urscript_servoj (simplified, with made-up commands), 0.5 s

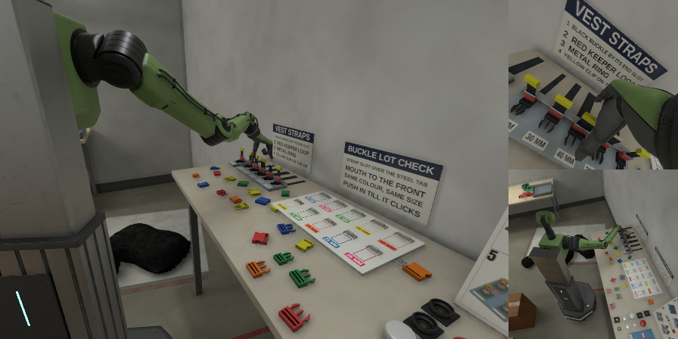R joints 38 36 51 -67 49, 584 -579 99, 2 -2 -100, 41 -91 3, 69, tips 15 -12 123, 16 102 125, 6 43 77, -10 40 66. Torso joints 750. Base. Camera -595 -416 439, 94 -10 -32, -10 -100 1
servoj([0.6641, 0.6258, 0.8934, -1.1707, 0.8559])
rq_move(71)
set_thumb([0.015, -0.012, 0.123])
set_index([0.016, 0.102, 0.125])
set_middle([0.006, 0.043, 0.077])
set_ring([-0.010, 0.040, 0.066])
set_torso([0.750])
set_base([0.000, 0.000, 0.0000])

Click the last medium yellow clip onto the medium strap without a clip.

servoj([0.6476, 0.6426, 0.9772, -1.2470, 0.8796])
rq_move(108)
set_thumb([0.015, 0.004, 0.124])
set_index([0.016, 0.092, 0.125])
set_middle([0.006, 0.044, 0.074])
set_ring([-0.010, 0.040, 0.065])
set_base([0.000, 0.000, 0.0002])
